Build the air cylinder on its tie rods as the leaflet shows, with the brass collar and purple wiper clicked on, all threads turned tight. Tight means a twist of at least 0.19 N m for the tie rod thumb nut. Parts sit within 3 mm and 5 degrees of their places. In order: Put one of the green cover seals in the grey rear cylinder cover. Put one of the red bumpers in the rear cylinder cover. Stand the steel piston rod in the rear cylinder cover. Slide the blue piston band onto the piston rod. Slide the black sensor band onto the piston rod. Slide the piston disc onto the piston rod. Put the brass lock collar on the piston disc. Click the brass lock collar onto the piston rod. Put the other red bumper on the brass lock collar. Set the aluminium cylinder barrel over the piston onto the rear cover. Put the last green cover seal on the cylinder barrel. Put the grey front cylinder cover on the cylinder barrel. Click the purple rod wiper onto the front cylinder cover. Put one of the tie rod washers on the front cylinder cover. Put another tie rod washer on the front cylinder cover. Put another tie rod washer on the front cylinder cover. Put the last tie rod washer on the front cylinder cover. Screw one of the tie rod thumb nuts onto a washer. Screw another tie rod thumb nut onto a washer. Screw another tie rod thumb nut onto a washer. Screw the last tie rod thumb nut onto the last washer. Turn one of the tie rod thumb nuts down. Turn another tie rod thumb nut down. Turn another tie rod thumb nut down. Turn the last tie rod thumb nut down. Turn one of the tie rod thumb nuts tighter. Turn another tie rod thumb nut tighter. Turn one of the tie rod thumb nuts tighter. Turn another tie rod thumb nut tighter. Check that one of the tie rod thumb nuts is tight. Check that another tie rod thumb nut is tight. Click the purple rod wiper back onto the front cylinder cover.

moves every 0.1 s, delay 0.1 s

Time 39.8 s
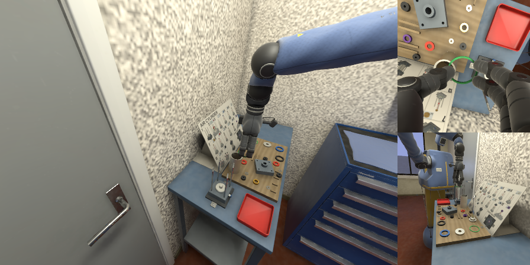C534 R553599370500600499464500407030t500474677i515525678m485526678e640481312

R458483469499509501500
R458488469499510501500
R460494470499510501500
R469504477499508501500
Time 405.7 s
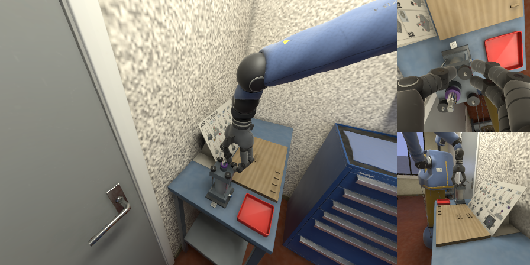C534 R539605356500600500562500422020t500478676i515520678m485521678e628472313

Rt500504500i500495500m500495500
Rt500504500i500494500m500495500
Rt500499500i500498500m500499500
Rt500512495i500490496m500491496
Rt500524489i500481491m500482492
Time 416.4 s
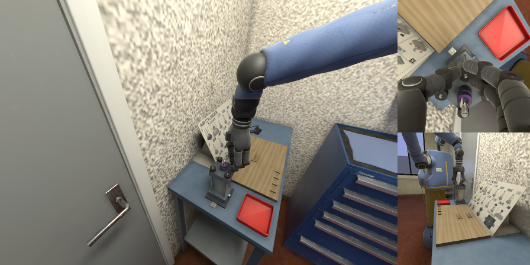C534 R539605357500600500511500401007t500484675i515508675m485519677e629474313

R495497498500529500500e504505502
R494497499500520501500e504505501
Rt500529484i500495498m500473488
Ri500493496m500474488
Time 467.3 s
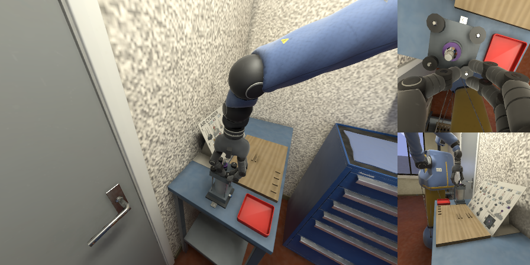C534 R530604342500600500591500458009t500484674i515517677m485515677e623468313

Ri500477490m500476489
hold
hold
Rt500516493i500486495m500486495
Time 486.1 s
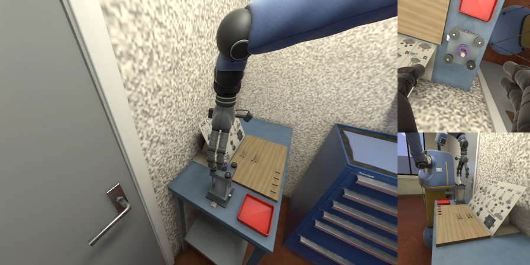C534 R526587354500600500459500409127t500424677i515574678m485574678e622468313

R510517498500515499500t500506500i500488500m500489500
R504508498500508499500t500506500i500488500m500488500
Rt500507500i500488500m500489500
Rt500508500i500488500m500488500
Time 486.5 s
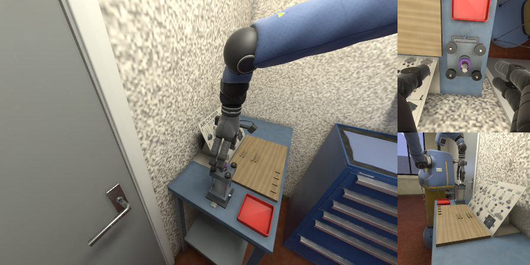C534 R529592354500600500446500416105t500432677i515559678m485559678e624470314

R499499499t500508500i500488500m500488500
Rt500509500i500488495m500488497
Rt500509500i500488490m500488491
Rt500509500i500487483m500487484
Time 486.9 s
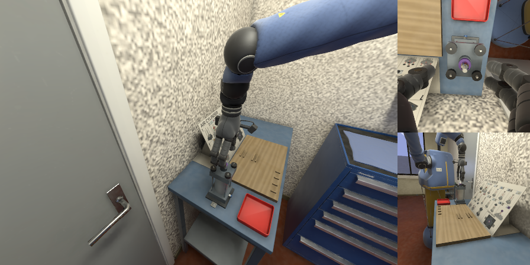C534 R529592354500600500446500416082t500441677i515545675m485546676e624470314

Rt500509500i500489487m500489486
Rt500512492i500490492m500490491
Rt500512488i500492498m500491497
Rt500512484m500496499
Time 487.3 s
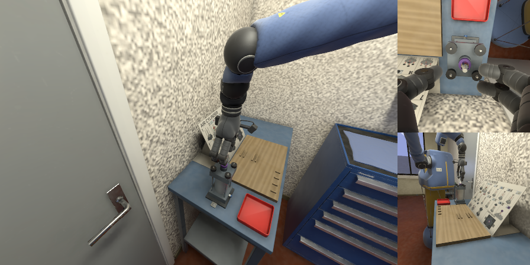C534 R529592354500600500446500416053t500455672i515530660m485531661e624470314

Rt500511489m500496500
Rt500509494
Rt500507498m500498500
Rt500501502
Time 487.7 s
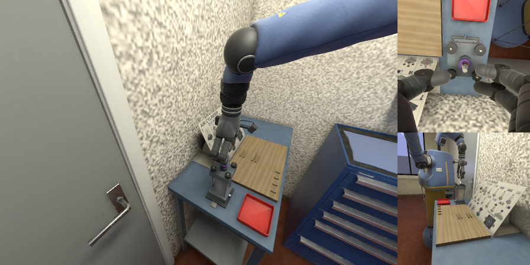C534 R529592354500600500446500416034t500470658i515526660m485526660e624470314

R499504499t500499501i500495498m500496498
R499511499t500502500i500499500m500499500
R499517499m500501500
R499518499t500503499i500502501m500502501
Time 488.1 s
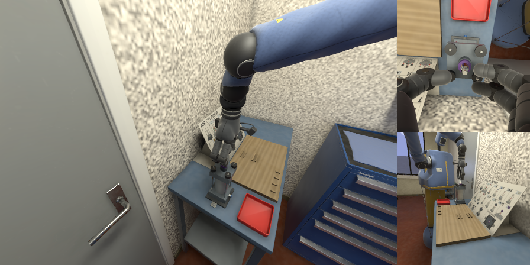C534 R529596354500600500446500416031t500471659i515524660m485525660e624473316

R499516498
R499512498
R499509499e502505503
R499508499
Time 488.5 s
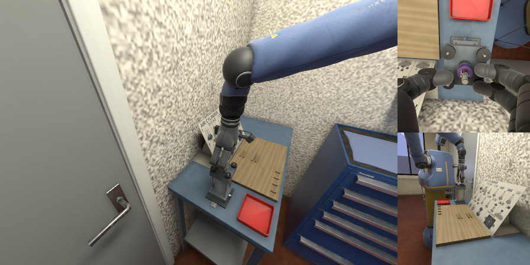C534 R529602354500600500446500416030t500473659i515525660m485526660e624476319

R498505499
hold
hold
R499499499t500505500i500495500m500495500
hold
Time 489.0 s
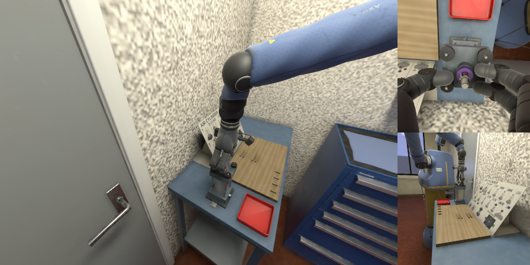C534 R529604354500600500446500416030t500473659i515525660m485526660e624476320

Rt500505500i500495500m500495500
Rt500503500i500495500m500495500
Rt500503500i500495500m500495500
Rt500503500i500495500m500495500
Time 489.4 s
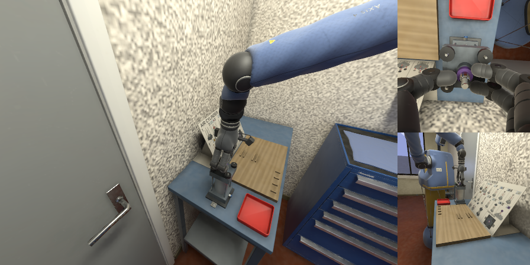C534 R529604354500600500446500416018t500479659i515519660m485519660e624476320

Rt500503500i500495500m500495500
Rt500499500i500499500m500499500
Rt500506496i500495497m500494497
Rt500513492i500490494m500489494
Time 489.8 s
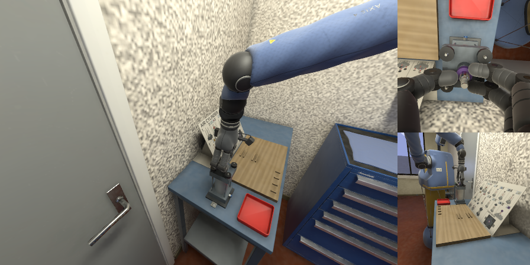C534 R529604354500600500447500416014t500480659i515516661m485516661e624476320

Rt500517489i500486491m500486491
Ri500486492
Rt500518489i500484492m500484491
hold
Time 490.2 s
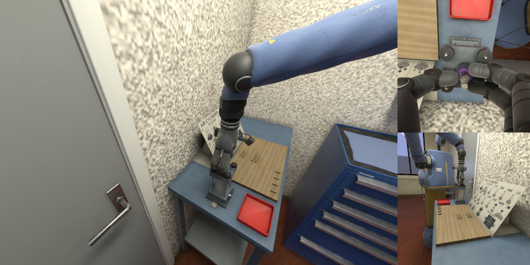C534 R529604354500600500446500416014t500480659i515516660m485517661e624476320

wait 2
R499502500
R499504500
R499506500
R499508500
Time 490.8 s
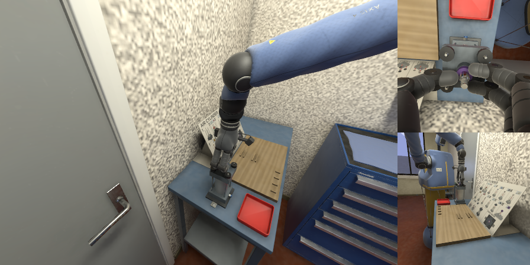C534 R529604354500600500446500416014t500480659i515516660m485517661e624477321

R499510500
R499511500
R499511500
R499511500
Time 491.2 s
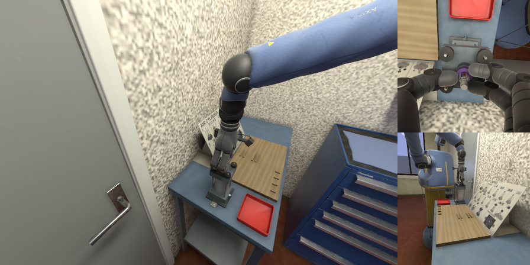C534 R529605354500600500447500415014t500480658i515516660m485517660e624477321

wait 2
R499505500
R499500500t500514493i500488495m500488495
R499499500t500505497i500496498m500495498
Rt500499500i500500499m500500499
Rt500497499i500502499m500502499
